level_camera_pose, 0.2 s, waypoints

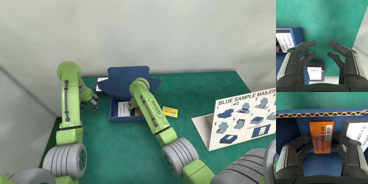R 6 700 398, -1 99 14, -100 0 -6, 53, tips 18 -34 147, 18 35 146, -18 35 147, -18 -35 147. L -260 593 351, 0 100 0, -100 0 -5, 34, tips 19 25 147, 18 -25 147, -18 -25 147, -18 25 147. Base. Camera 726, 0 80 60, 100 0 0
R502675349499599514400500494053t500500500i500500500m500500500r500500500 L435648338500600500400500495034t500500500i500500500m500500500r500500500 B500500500

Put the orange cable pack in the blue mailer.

R502675349499599514400500494057t500497500i500502500m500502500r500499500
